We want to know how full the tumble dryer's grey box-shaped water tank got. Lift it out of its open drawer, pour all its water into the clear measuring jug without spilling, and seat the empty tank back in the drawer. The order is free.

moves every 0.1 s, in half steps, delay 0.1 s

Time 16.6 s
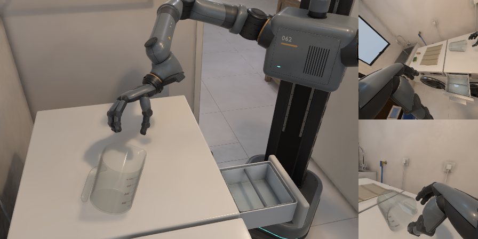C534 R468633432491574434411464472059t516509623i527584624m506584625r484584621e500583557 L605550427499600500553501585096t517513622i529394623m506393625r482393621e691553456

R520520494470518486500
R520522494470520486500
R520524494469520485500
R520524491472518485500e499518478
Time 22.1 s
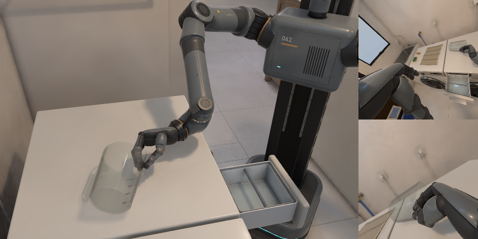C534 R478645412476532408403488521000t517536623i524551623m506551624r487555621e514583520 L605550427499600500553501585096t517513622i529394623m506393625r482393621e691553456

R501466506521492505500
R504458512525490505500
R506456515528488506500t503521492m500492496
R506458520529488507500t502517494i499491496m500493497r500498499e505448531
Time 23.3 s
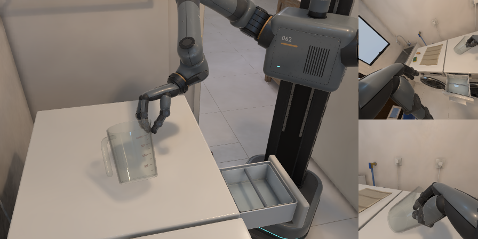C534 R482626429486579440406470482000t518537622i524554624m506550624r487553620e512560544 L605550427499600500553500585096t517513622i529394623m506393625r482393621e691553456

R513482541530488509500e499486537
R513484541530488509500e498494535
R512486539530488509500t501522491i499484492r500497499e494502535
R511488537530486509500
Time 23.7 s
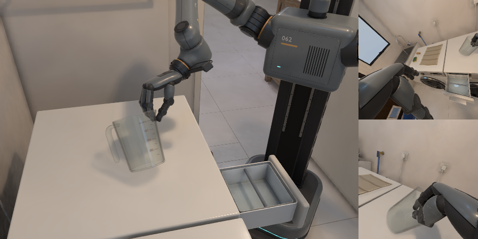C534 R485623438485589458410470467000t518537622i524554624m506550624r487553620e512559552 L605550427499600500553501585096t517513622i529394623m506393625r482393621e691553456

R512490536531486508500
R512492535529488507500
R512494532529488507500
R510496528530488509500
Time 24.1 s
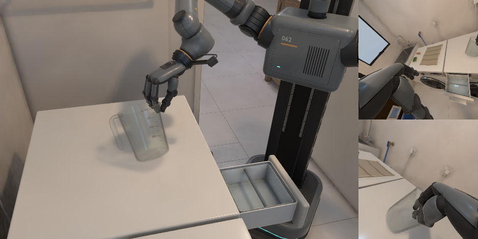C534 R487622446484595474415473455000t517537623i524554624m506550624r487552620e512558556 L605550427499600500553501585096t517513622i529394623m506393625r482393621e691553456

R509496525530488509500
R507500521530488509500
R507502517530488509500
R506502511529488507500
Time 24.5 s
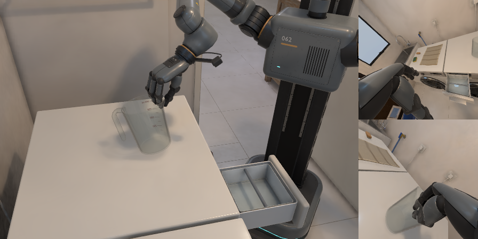C534 R488622452479598495421479442000t517537623i524554624m506550624r487552620e513557556 L605550427499600500553501585096t517513622i529394623m506393625r482393621e691553456

R506502506526490507500
R502502504519492506500
R501502502512494505500
Rt501521491r500496498
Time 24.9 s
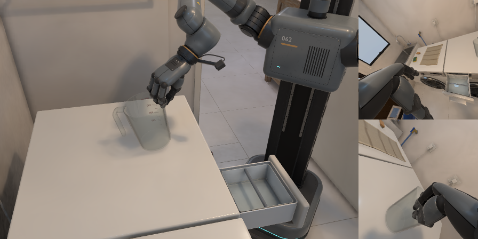C534 R489623453474596510426487434000t517537623i524553624m506550624r487552620e514556553 L605550427499600500553501585096t517513622i529394623m506393625r482393621e691553456

hold
R500500500500500500500
hold
R502498499
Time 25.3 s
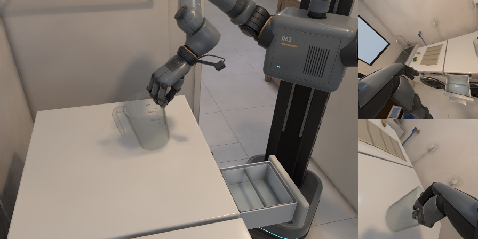C534 R489623453474596511427488433000t517537623i524553624m506550624r487552620e514556552 L605550427499600500553501585096t517513622i529394623m506393625r482393621e691553456

R504500498498500505500
R506502499494500510500
R510506497492500515500e496504497
R511510494491500518500
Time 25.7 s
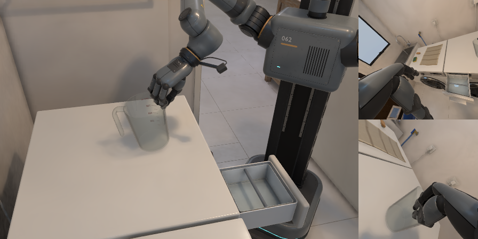C534 R490624453468594508428481434000t517537623i524553624m506550624r487552620e514556552 L605550427499600500553501585096t517513622i529394623m506393625r482393621e691553456

R509516495491500518500
R507516496492500515500
R505514497494500510500t500521492r500495498
R504512500
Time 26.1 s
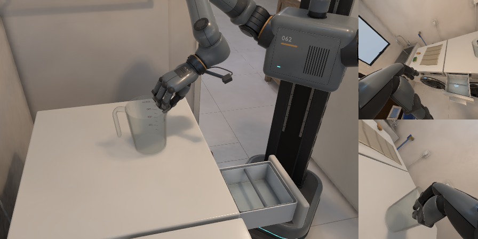C534 R491627452459591503430470435000t517537623i524553624m506550624r487552620e515555550 L605550427499600500553500585096t517513622i529394623m506393625r482393621e691553456

R501508502
hold
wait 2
R500500500
R500504500
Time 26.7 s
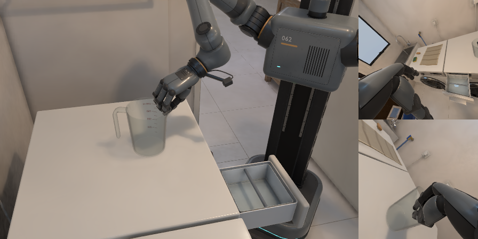C534 R491629452458591502431469435000t517536623i524553623m506550624r487552620e515556549 L605550427499600500553501585096t517513622i529394623m506393625r482393621e691553456

hold
R500504500
R500504500
hold
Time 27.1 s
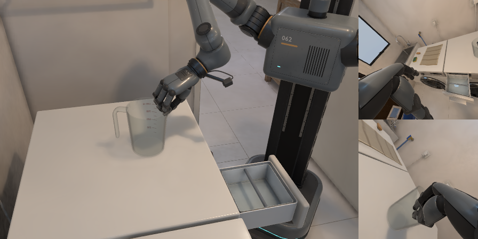C534 R491629452458591502431469435000t517536623i524553623m506550624r487551620e514556549 L605550427499600500553501585096t517513622i529394623m506393625r482393621e691553456

hold
R500500500
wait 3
R500498500t500521492m500493496r500495497
hold
hold
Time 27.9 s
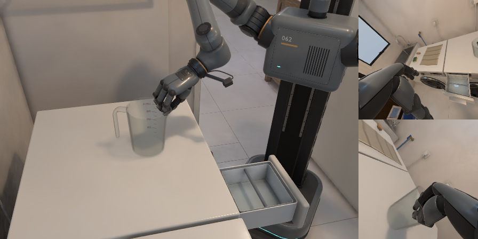C534 R491629452458591502431470435000t517536623i524553623m506550624r487551620e515556549 L605550427499600500553501585096t517513622i529394623m506393625r482393621e691553456

hold
R500500500t500515495i499489495m500495497r500497498
R500502500t500504499i500497499m500499499r500499500
Rt500499500i500501500m500501500r500501500
Rt500499500i500501500m500502500r500502500
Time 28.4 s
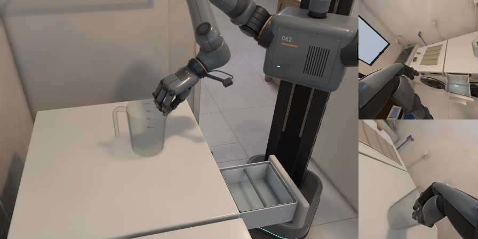C534 R491629452458591502431469435000t517536623i524553624m506550624r487551620e514556549 L605550427499600500553501585096t517513622i529394623m506393625r482393621e691553456

R500504500t500498500i500502500m500502500r500502500
Rt500498500i500502500m500502500r500503500
Rt500494500i501507500m500508500r499508500
Rt500488500i501515500m500516500r499514501
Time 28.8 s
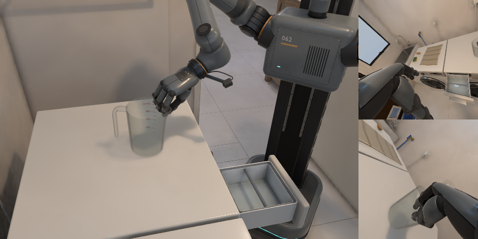C534 R491629451458591502431469435004t517534623i524556624m506553624r487554620e514556548 L605550427499600500553501585096t517513622i529394623m506393625r482393621e691553456

Rt500484500i502518500m500521500r498519501
Rt500482500i502519500m500521500r498520501
Ri501512500m500515500r499515500
Rt500494500i501507501
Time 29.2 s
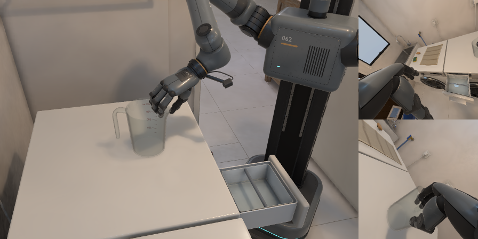C534 R491629451458591502431469435044t517516623i526577624m506576624r485576621e514556548 L605550427499600500553501585096t517513622i529394623m506393625r482393621e691553456

hold
hold
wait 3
R501498502
hold
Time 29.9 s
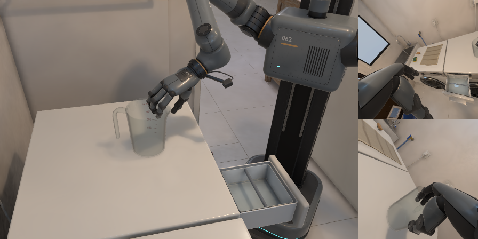C534 R491629452458591502431469435052t517512623i527581625m506581624r484581621e514556548 L605550427499600500553501585096t517513622i529394623m506393625r482393621e691553456

R500498500
R500494500
R500484500
R502468499
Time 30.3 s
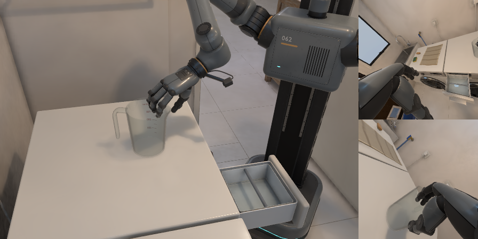C534 R491628452458591502431469435052t517512623i527581625m506581624r484581621e515556549 L605550427499600500553501585096t517513622i529394623m506393625r482393621e691553456

R511444494
R525430487500502500500
R551438473498504496500
R575458458499508494500
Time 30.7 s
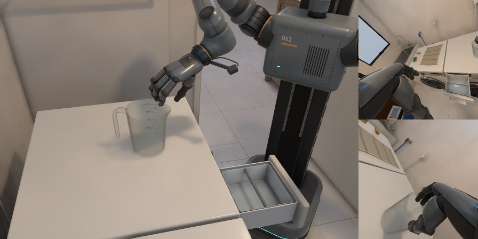C534 R495616450458591502430469436052t517512623i527581625m506581624r484581621e516553550 L605550427499600500553501585096t517513622i529394623m506393625r482393621e691553456

R587480450497512490500
R590498448498514488500e543488427
R588508449496518484500
R589512451495520482500
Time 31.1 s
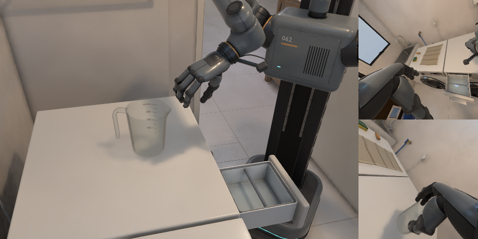C534 R514613439466594504422474443052t517512623i527581625m506581624r484581621e523550537 L605550427499600500553501585096t517513622i529394623m506393625r482393621e691553456

R587520451494522480500
R587526450494522480500
R583536452494522480500
R579544453492522481500
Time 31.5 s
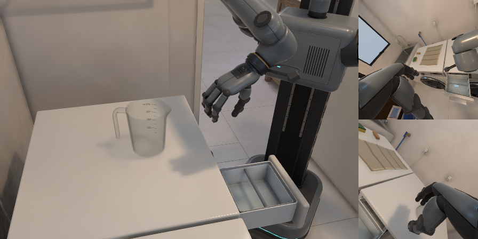C534 R536620427483598504410486460052t517513623i527581625m506581624r484581621e535555517 L605550427499600500553501585096t517513622i529394623m506393625r482393621e691553456

R575556458492522481500
R566566463493520483500
R556578468494516485500
R545586474496512488500
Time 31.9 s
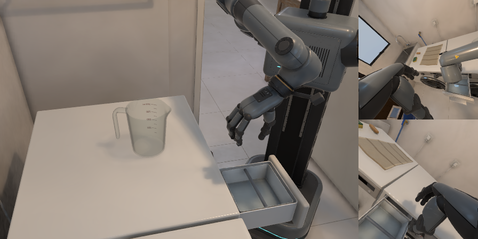C534 R551634418496600501403496474052t517512623i527581625m506581624r484581621e542564505 L605550427499600500553501585096t517513622i529394623m506393625r482393621e691553456

R529588482498508492500
R517582489497504495500e514538475
R507562496
R502540499
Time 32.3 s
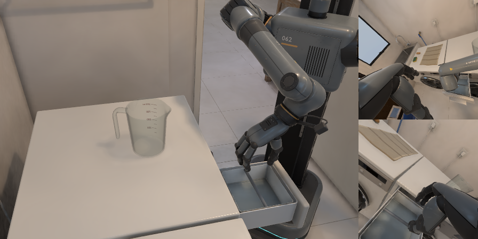C534 R556651416500600500402500478052t517512623i527581625m506581624r484581621e545573499 L605550427499600500553501585096t517513622i529394623m506393625r482393621e691553456

R500518500
R500504500500500500500
hold
hold
R501512502500498500500t500504500i500497500m500497500r500497500
